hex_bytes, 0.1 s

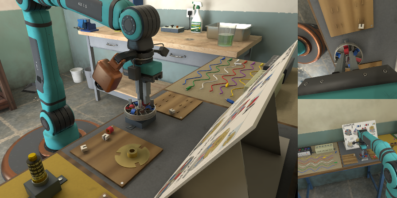R -25 300 596, 0 100 1, 79 0 -61, 13. Camera 371, -1 45 89, 100 3 0

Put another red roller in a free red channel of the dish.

800801805800800800EA7
